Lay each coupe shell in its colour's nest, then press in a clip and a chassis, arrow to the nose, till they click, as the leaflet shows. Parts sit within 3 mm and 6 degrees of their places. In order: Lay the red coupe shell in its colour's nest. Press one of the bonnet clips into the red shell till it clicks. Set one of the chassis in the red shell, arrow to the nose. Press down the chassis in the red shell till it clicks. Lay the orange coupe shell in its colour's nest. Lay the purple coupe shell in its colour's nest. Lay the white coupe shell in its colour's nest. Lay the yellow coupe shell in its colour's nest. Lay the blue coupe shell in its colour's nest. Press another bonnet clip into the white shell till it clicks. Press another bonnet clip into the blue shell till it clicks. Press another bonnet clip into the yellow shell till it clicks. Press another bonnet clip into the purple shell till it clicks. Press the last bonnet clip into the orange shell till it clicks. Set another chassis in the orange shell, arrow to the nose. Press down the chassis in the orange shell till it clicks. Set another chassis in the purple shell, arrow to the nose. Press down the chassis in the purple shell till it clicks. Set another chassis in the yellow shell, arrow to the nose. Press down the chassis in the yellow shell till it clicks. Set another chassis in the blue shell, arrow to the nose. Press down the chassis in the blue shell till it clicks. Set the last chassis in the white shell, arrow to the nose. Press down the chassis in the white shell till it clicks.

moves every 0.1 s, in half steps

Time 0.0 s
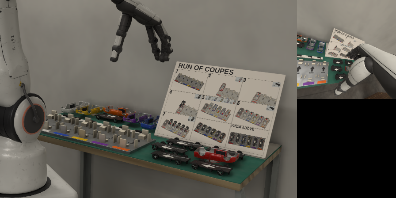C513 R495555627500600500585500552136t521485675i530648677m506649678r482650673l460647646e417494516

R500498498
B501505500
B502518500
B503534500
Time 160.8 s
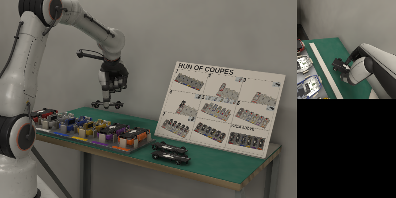C513 R465612709502600501496499600026t521535676i521599678m509564589r486561580l469559572e428519585

R490498441500448504500
R490498437498442504500
R488500429498434504500
R489500419498430504500
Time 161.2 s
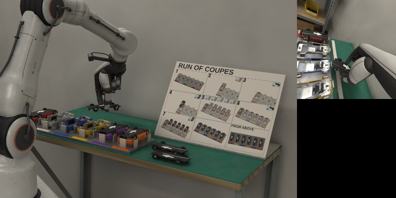C513 R462612695501600502453499588026t521535676i521600678m509564589r486561580l469559572e430519582

R488498411498428504500
R486500403496432504500
R484502399494444504500
R486506411494464504500
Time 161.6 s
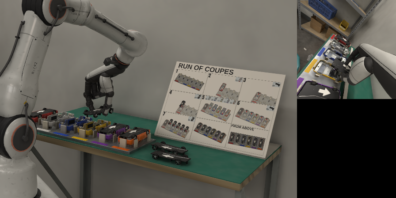C513 R459612676500600503417498556026t521535676i521600678m509564589r486561580l469559572e431518579

R490512437
R494514464
R497508484496498502500
hold
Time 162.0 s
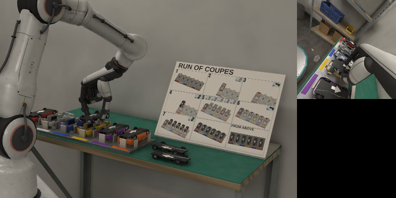C513 R458614667499600502414498551026t521535676i521600678m509564589r486561580l469559572e430517576

hold
R500500498
R502504496498502500500
R504512494498504500500
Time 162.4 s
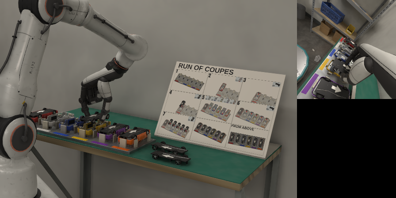C513 R458615667499600501414499551026t521535676i521600678m509564589r486561580l469559572e430517577

R504516494500504500500
R502514494
R502510496
R500508496
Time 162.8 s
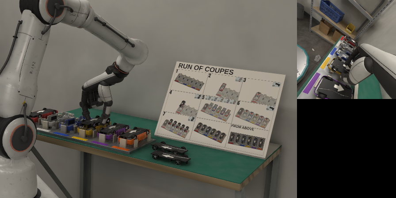C513 R459618666499600500415499552026t521535676i521600678m509564589r486561580l469559572e431517577

hold
R500500498
hold
hold
Rt500511498i501489498
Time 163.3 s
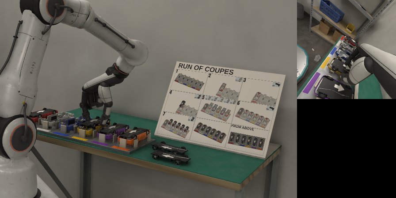C513 R459619666499600501415499552026t521535676i521600678m509564589r486561580l469559572e431517577

Rt500504499i500496499
Rt500499500i500501500
Rt500499500i500501500
Rt500498500i500502500
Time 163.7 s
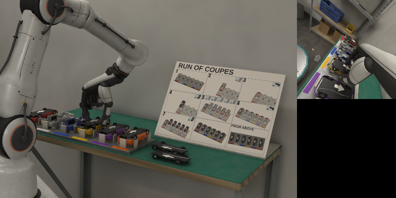C513 R459619666499600501415499552029t521533677i521601678m509564589r486561580l469559572e431517577

hold
R500496498
R500486496i500501500
R504474494498500496500
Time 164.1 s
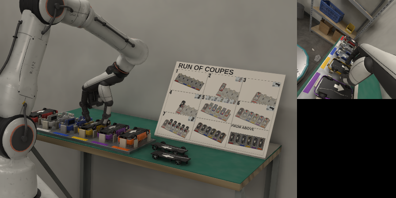C513 R459617666499600500415499552030t521532676i521603677m509564589r486561580l469559572e431517577

R517472487493500488500t500498500m500498506r500499502l501498505
R529478482489500481500m500497510r500497509l500498505
R529492480489500483500m500497511r500499507l500498508
R519502485493500490500m500500509r500499504l501499506
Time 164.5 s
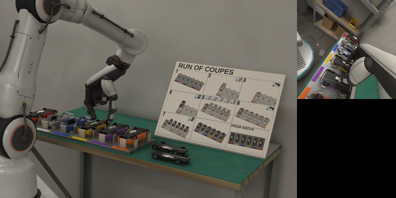C513 R465614662510599494415512552030t521530676i521603677m509561600r486559587l469557579e429516575

R509504491m500501506r500500503l500500504
R502500496m500500503l501500502
Rm500500502r500500503l501500502
Rr500500503
R500500498r500500503l500499502
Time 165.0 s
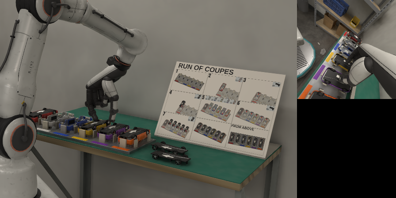C513 R466615662511599493416514552031t521530676i521603677m509561605r486558591l470556583e429517575

R500506498r500499502
R500512498r500499502
R500516498
R500516498l501500500
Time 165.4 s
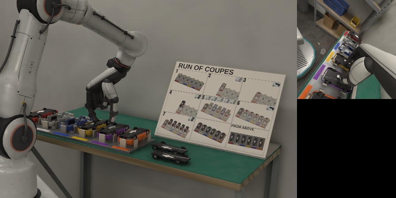C513 R466617662511599493416513552031t521530676i521602677m509561605r486557594l469555584e429517576

R500520496500500498500i500501501
R502524494
R504524494
R504522494i500505502
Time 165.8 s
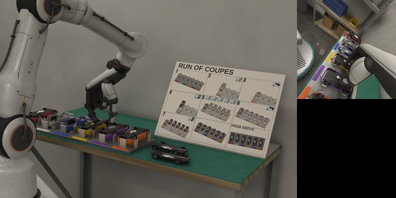C513 R465617662510599494415511552029t521530676i521600677m509561605r486557594l470555584e430517576

R504506494
R504488494i500506502
R502486494i500506502
Ri500501500
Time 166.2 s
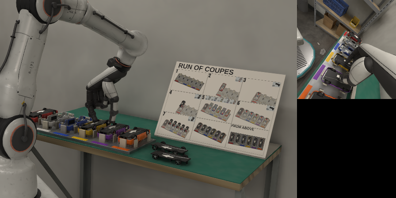C513 R466615662511599493416513552032t521530677i522606679m509562605r486557594l470555584e429517575

Ri500498499
hold
R498496498
R490492497
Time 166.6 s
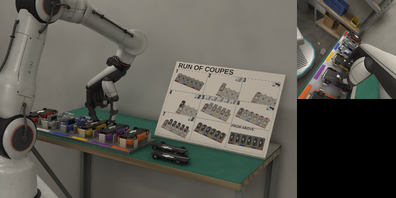C513 R466615662512599493416514552031t521530676i522604678m509562605r486557594l470555584e429516575

R480488495502500504500
R465488490505500508500
R453494485509500513500
R449504483509500515500
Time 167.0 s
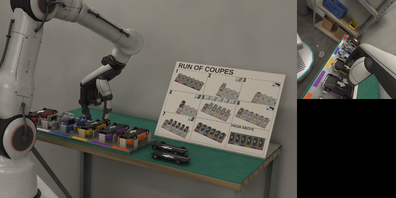C513 R458613660507600497415508552031t521530676i522604678m509562605r486557594l470555584e426515571

R455514485507500514500
R472522492
R490522495
R500512494
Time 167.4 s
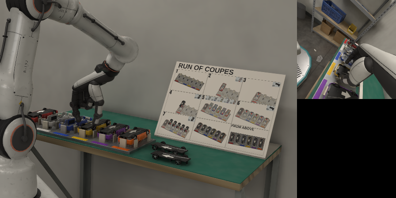C513 R452617659501600500415501552032t521529676i522604678m509562605r486557594l470555584e424515569

R506504492
R510500493t501501500
R512500493
hold
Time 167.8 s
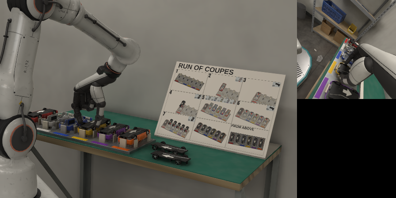C513 R454618657500600500415501552032t521530677i522604678m509562605r486557594l470555584e425515570

R502498496
hold
hold
R492498505
